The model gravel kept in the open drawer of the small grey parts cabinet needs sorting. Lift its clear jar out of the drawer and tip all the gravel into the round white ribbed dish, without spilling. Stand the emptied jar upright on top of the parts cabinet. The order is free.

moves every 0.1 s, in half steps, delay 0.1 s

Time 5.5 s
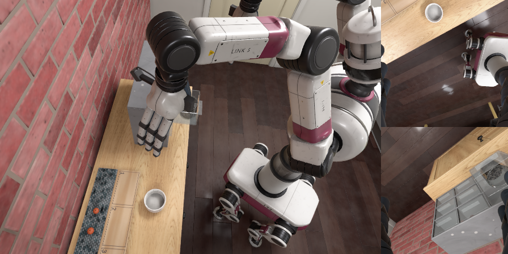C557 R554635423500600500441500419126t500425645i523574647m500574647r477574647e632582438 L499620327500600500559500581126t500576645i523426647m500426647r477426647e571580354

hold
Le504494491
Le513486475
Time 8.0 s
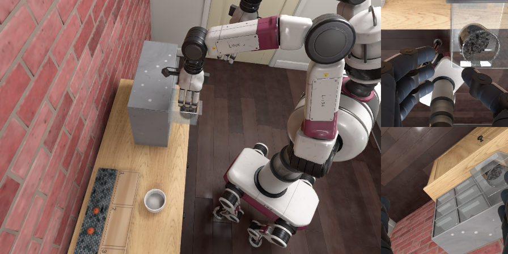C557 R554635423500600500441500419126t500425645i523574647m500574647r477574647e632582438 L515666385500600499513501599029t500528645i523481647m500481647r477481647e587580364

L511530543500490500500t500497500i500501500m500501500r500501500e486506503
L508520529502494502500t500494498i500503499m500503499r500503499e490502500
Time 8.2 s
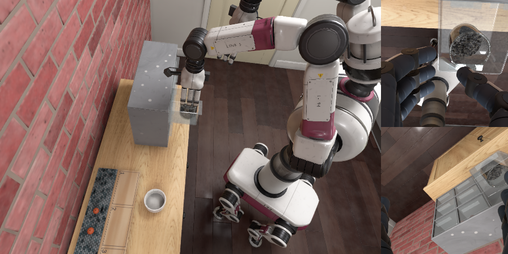C557 R554635423500600500441500419126t500425645i523574647m500574647r477574647e632582438 L516670391500600498508502600022t500523645i523483646m500483646r477483646e585581365

L503512516502496500500t500486496i500506498m500506498r500506498e493500497
Lt500499500i500499500m500499500r500499500e496500499
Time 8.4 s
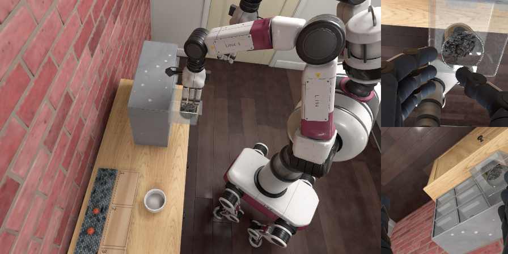C557 R554635423500600500441500419126t500425645i523574647m500574647r477574647e632582438 L517672394500600499507501600020t500521644i523484646m500484646r477484646e584581365

L500502500t500501502i500497501m500497501r500497501
Lt500505502
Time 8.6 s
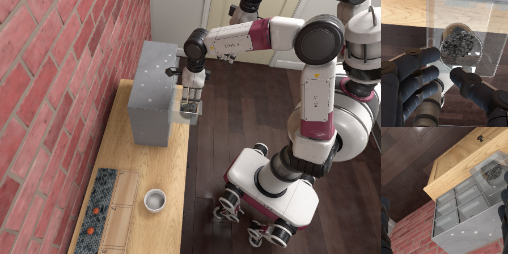C557 R554635423500600500441500419126t500425645i523574647m500574647r477574647e632582438 L517672394500600499506501600013t500516643i523485646m500485646r477485646e583581365

hold
L500500500
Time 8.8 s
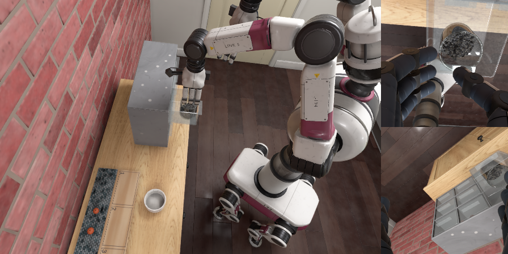C557 R554635423500600500441500419126t500425645i523574647m500574647r477574647e632582438 L517673394500600499506501600019t500519645i523482647m500482647r477482647e583581365

L498508500
L498516500
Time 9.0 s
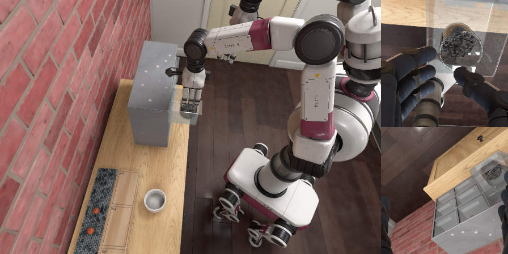C557 R554635423500600500441500419126t500425645i523574647m500574647r477574647e632582438 L517673394500600499506501600020t500520645i523482647m500482647r477482647e583581365

L498530500
L500540500
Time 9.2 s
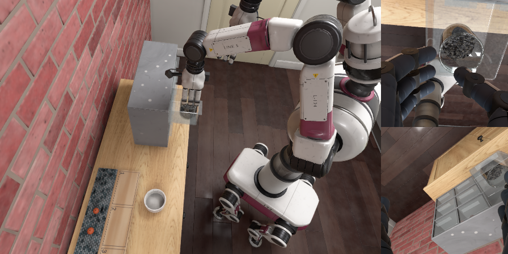C557 R554635423500600500441500419126t500425645i523574647m500574647r477574647e632582438 L517675394500600499506501600021t500520645i523482647m500482647r477482647e582581365

L500544500
L500538500
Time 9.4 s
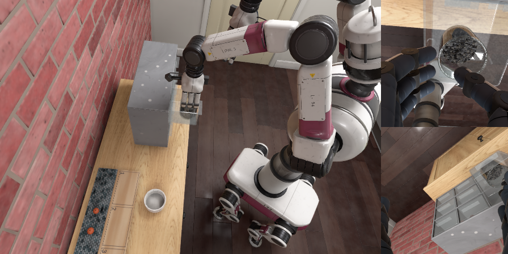C557 R554635423500600500441500419126t500425645i523574647m500574647r477574647e632582438 L517681394501600499506501600021t500520645i523482647m500482647r477482647e580583367

L500530500
L500522500
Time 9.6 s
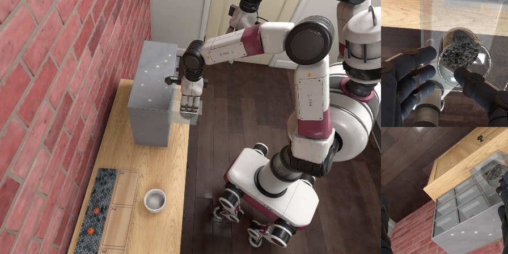C557 R554635423500600500441500419126t500425645i523574647m500574647r477574647e632582438 L517683394501600499506501600021t500520645i523482647m500482647r477482647e579584367

L500514502
L500508502
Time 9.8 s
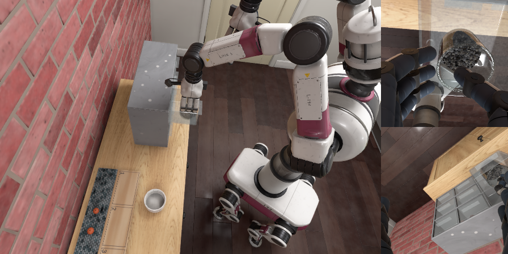C557 R554635423500600500441500419126t500425645i523574647m500574647r477574647e632582438 L517685394500600499506501600021t500520645i523482647m500482647r477482647e578584368

L502504508e496502499
L501504514e493502497
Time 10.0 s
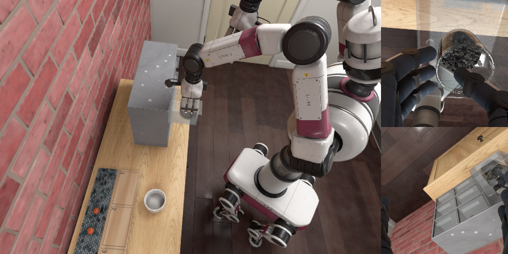C557 R554635423500600500441500419126t500425645i523574647m500574647r477574647e632582438 L517686394500600499506501600021t500520645i523482647m500482647r477482647e578585368

L500502518e493502497
L500502518e493502497
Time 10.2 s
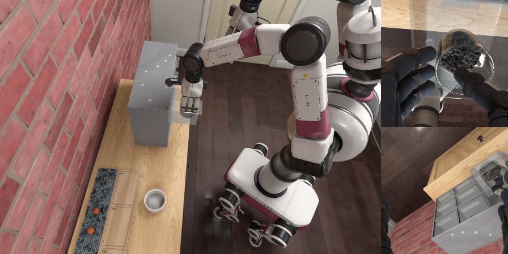C557 R554635423500600500441500419126t500425645i523574647m500574647r477574647e632582438 L517686396500600499506501600021t500520645i523482647m500482647r477482647e577585368

L501502514e494502499
L500506508e496502501
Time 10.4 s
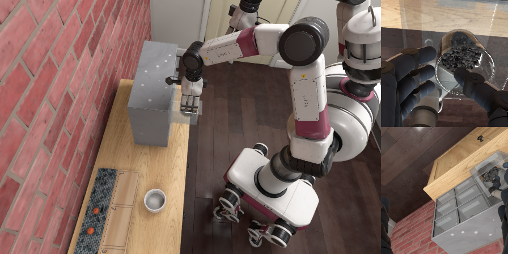C557 R554635423500600500441500419126t500425645i523574647m500574647r477574647e632582438 L517687398500600499506501600021t500520645i523482647m500482647r477482647e576585368

L500512502e497502503
L500518498e495504503
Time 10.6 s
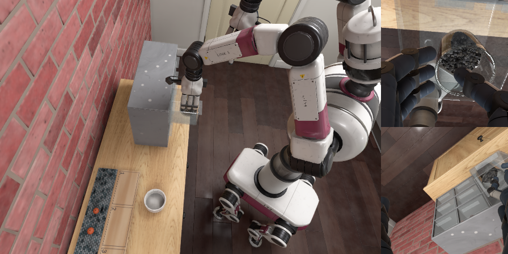C557 R554635423500600500441500419126t500425645i523574647m500574647r477574647e632582438 L517688399500600499506501600021t500520645i523482647m500482647r477482647e576586368

L500516498e495504503
L500512500e496504501
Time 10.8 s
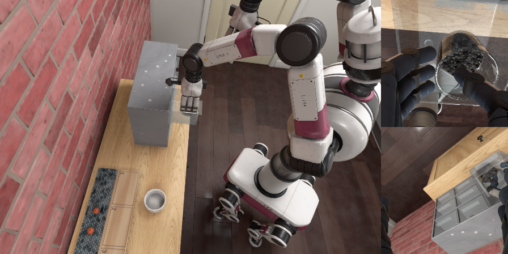C557 R554635423500600500441500419126t500425645i523574647m500574647r477574647e632582438 L517690398500600499506501600021t500520645i523482647m500482647r477482647e575586369

L500506500e498502500
hold
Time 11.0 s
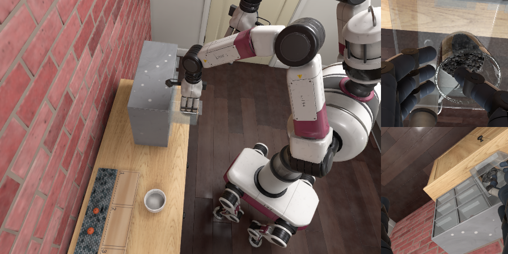C557 R554635423500600500441500419126t500425645i523574647m500574647r477574647e632582438 L517690398500600499506501600021t500520645i523482647m500482647r477482647e575587369

hold
hold
Lt500497500i500504500m500504500r500504500
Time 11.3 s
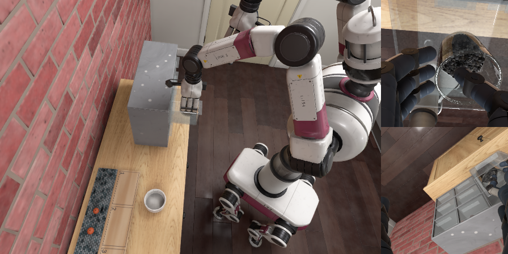C557 R554635423500600500441500419126t500425645i523574647m500574647r477574647e632582438 L517690398500600499506501600021t500520645i523482647m500482647r477482647e575587369

Lt500495500i500505500m500506500r500505500
Li500505500r500505500
Lt500496501i500506500m500506500r500506500
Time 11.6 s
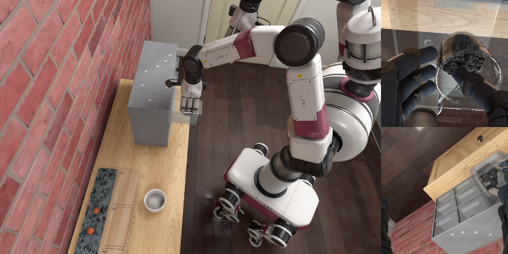C557 R554635423500600500441500419126t500425645i523574647m500574647r477574647e632582438 L517691398500600499506501600017t500519645i523484647m500484647r477484647e575587369

Lt500496500i500506500m500506500r500506500
Lt500495500i500506500m500506500r500506500
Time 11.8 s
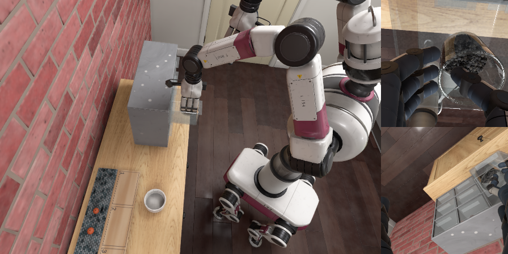C557 R554635423500600500441500419126t500425645i523574647m500574647r477574647e632582438 L517690398500600499506501600010t500516645i523488647m500488647r477488647e575587369

Lt500494500i500506500m500506500r500506500
Lt500495500i500505500m500506500r500505500
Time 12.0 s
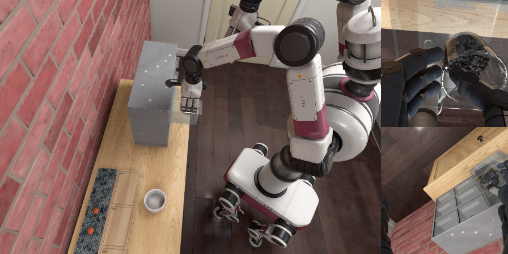C557 R554635423500600500441500419126t500425645i523574647m500574647r477574647e632582438 L517690398500600499506501600006t500514645i523491647m500490647r477491647e575587369

Lt500495500
L500498498t500495498i500503499m500504498r500503499
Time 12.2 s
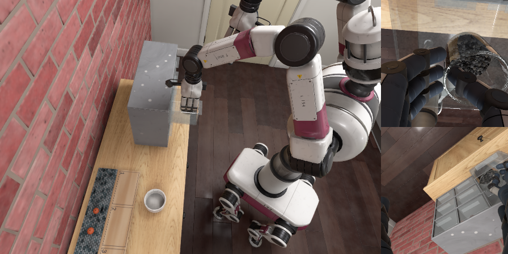C557 R554635423500600500441500419126t500425645i523574647m500574647r477574647e632582438 L517690398500600499506501600000t500511645i523494647m500493648r477494647e575587369

L497496497t500484491i500508495m500510494r500508495
L493488495t500474483i500514492m500516491r500514492
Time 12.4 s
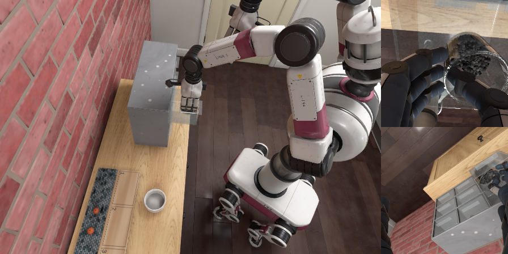C557 R554635423500600500441500419126t500425645i523574647m500574647r477574647e632582438 L517690398500600499506501600000t500510646i523495647m500493648r477495647e575587369

L490476494t500471481i500514492m500519490r500514492
L490462494500504502500i500512494m500521490r500512494
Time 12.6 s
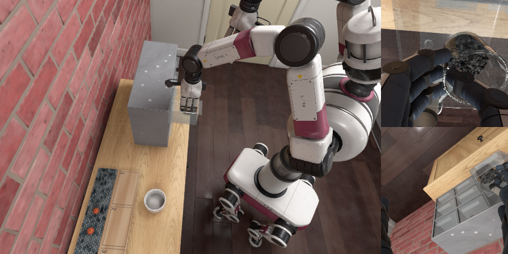C557 R554635423500600500441500419126t500425645i523574647m500574647r477574647e632582438 L516689398500600499506501600000t500508644i523499644m500493647r477499644e575586368

L488448492500506500500
L487436495500508500500
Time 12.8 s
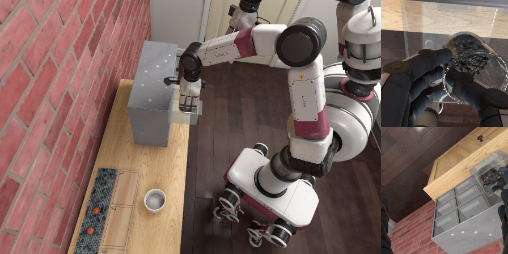C557 R554635423500600500441500419126t500425645i523574647m500574647r477574647e632582438 L515686397500600499507501600000t500507644i523499644m500493647r477499644e575585367

L483428496500512500500
L479428496500516500500
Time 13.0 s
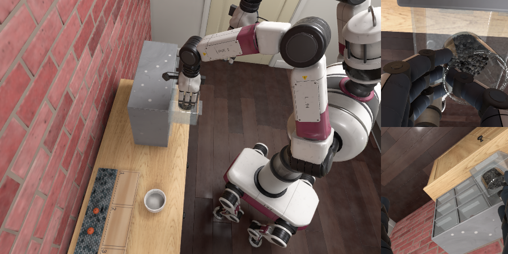C557 R554635423500600500441500419126t500425645i523574647m500574647r477574647e632582438 L513677396500600499511501599000t500508644i523499644m500493647r477499644e577583364

L471430498500516500500
L459444499500516500500
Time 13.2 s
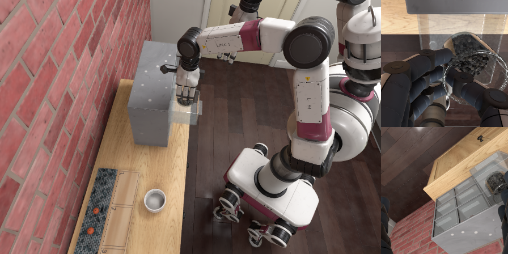C557 R554635423500600500441500419126t500425645i523574647m500574647r477574647e632582438 L512671396500600499516501599000t500508644i523499644m500493647r477499644e577582363

L447456499500516500500
L434472500500514500500
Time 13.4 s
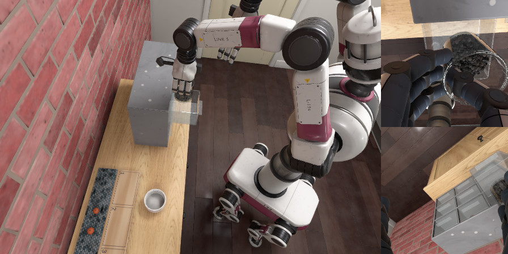C557 R554635423500600500441500419126t500425645i523574647m500574647r477574647e632582438 L508665396500600499522501598000t500508644i523499644m500493647r477499644e575582361

L428484499502512500500
L428494499502510500500
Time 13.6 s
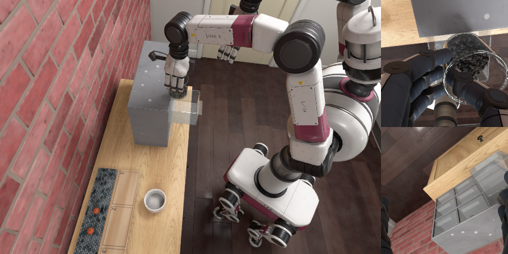C557 R554635423500600500441500419126t500425645i523574647m500574647r477574647e632582438 L499661396500600499528501596000t500508644i523499644m500493647r477499644e566586360

L431498501500510500500
L433502500500510502500
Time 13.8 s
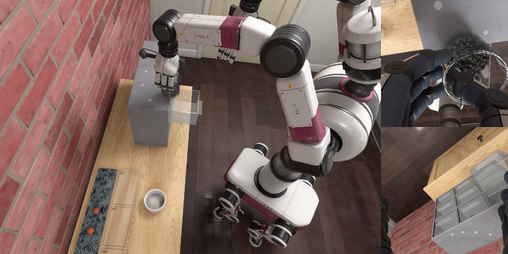C557 R554635423500600500441500419126t500425645i523574647m500574647r477574647e632582438 L493661396500600499530501595000t500508644i523500644m500493647r477499644e562588360

L433506500500510502500m500521489r500511495
L436508500500510502500
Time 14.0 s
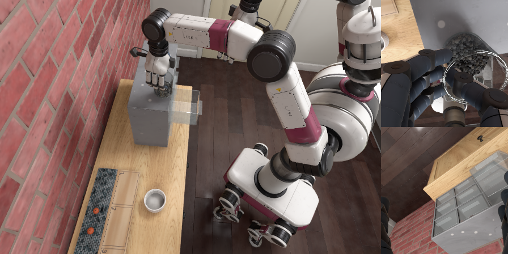C557 R554635423500600500441500419126t500425645i523574647m500574647r477574647e632582438 L484661396500600499535501594000t500508644i523500644m500493647r477499644e553596361

L443510502502508500500
L457512501502506500500
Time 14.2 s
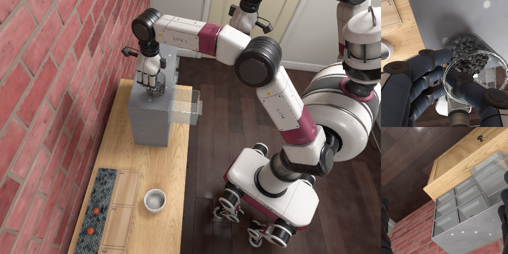C557 R554635423500600500441500419126t500425645i523574647m500574647r477574647e632582438 L479662396500600499538501593000t500508644i523500644m500493647r477499645e550599361

L471516500500504502500
L486516501500504502500
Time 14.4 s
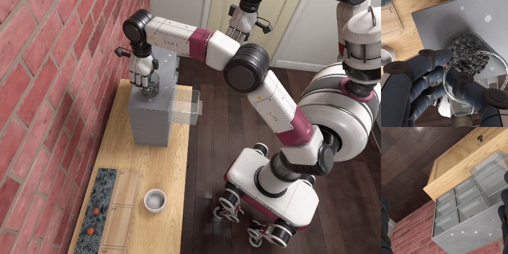C557 R554635423500600500441500419126t500425645i523574647m500574647r477574647e632582438 L474663396500600499540501592000t500508644i523500644m500493647r477499645e545604361

L494514501
L500512500
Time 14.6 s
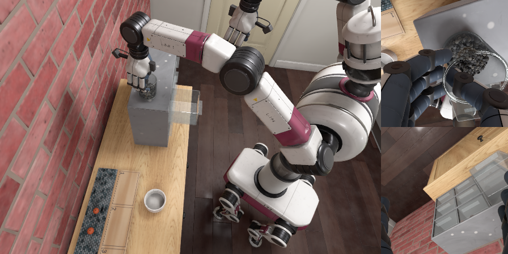C557 R554635423500600500441500419126t500425645i523574647m500574647r477574647e632582438 L472665396499600499541501591000t500508644i523500644m500493647r477499645e544606361

L500508500
hold
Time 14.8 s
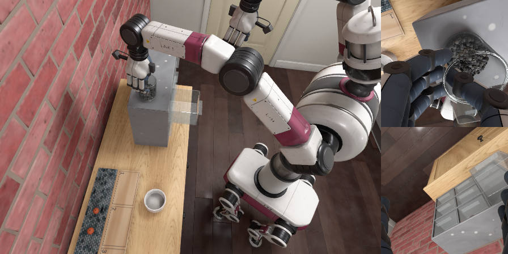C557 R554635423500600500441500419126t500425645i523574647m500574647r477574647e632582438 L472667396499600499541501591000t500508644i523500644m500493647r477499645e544607361

hold
hold
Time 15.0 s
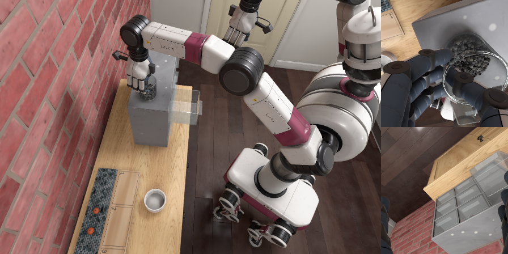C557 R554635423500600500441500419126t500425645i523574647m500574647r477574647e632582438 L472667396499600499541501591000t500508644i523500644m500493647r477499645e544607362

hold
hold
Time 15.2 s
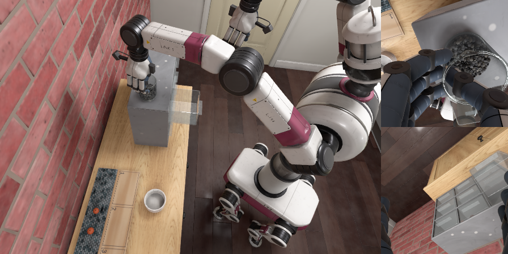C557 R554635423500600500441500419126t500425645i523574647m500574647r477574647e632582438 L472667396499600499541501591000t500508644i523500644m500493647r477499645e544607362

Lt500476485i500510495m500520490r500510495
Lt500489494i500505498m500509496r500504498
Lt500501500i500499500m500499500r500499500
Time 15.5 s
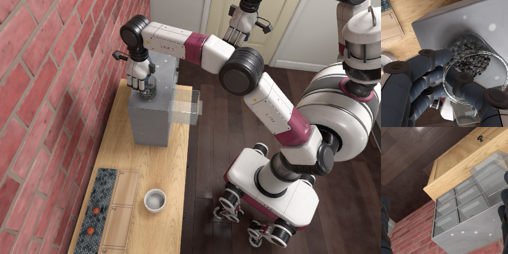C557 R554635423500600500441500419126t500425645i523574647m500574647r477574647e632582438 L472667396499600499541501591000t500508644i523499644m500493647r477499645e544607361

L500498500t500502500i500498500m500498500r500498500
L502494500500500502500t500502500i500497500m500497500r500497500
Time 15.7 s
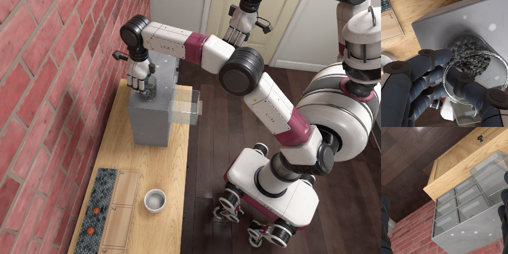C557 R554635423500600500441500419126t500425645i523574647m500574647r477574647e632582438 L472667396499600499541501591000t500509644i523499645m500492647r477499645e544607361

L502490500503500505500t500503500i500496500m500496500r500496500
L502482500505500511500t500510500i500487501m500490500r500487501
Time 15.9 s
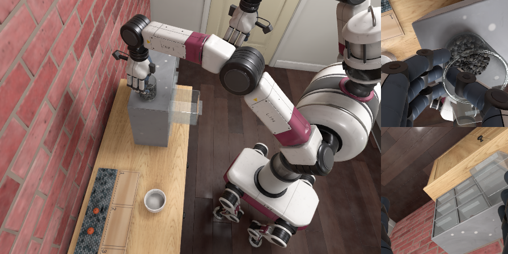C557 R554635423500600500441500419126t500425645i523574647m500574647r477574647e632582438 L472666396498600500541501591003t500511644i523496645m500490647r477496645e545605361

L504476499508500517500t500519500i500481501m500483499r500481501
L507474503511500522500t500526501i500474502m500477500r500475502
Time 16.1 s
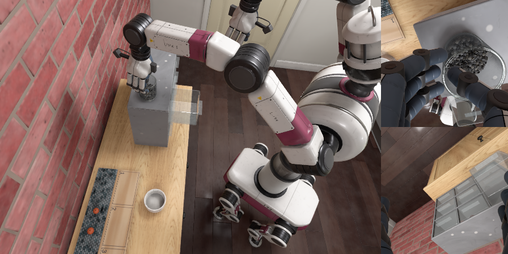C557 R554635423500600500441500419126t500425645i523574647m500574647r477574647e632582438 L472664396494600502541501591011t500515644i523491645m500486647r477491645e546603361

L510476506512500526500t500529500i500471501m500474499r500472501
L513482512513500530500t500531500i500471501m500472500r500472501e557442481
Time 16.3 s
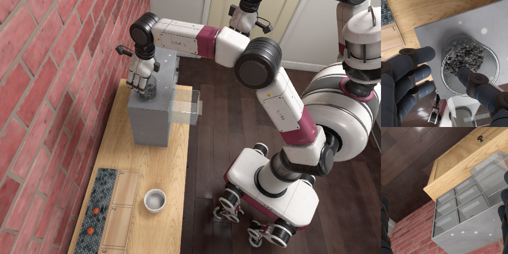C557 R554635423500600500441500419126t500425645i523574647m500574647r477574647e632582438 L472662397485599506541501591038t500529645i523476646m500473647r477477647e551597359

L516488517515500532500t500521500i500476500m500479500r500475500
L518494519515500532500t500513500i500484500
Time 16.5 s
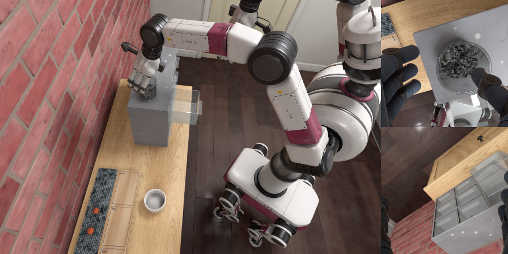C557 R554635423500600500441500419126t500425645i523574647m500574647r477574647e632582438 L474660398474596511541501591071t500545645i523459647m500457647r477460647e557591357

L518500519515500532500
L516508515516500533500
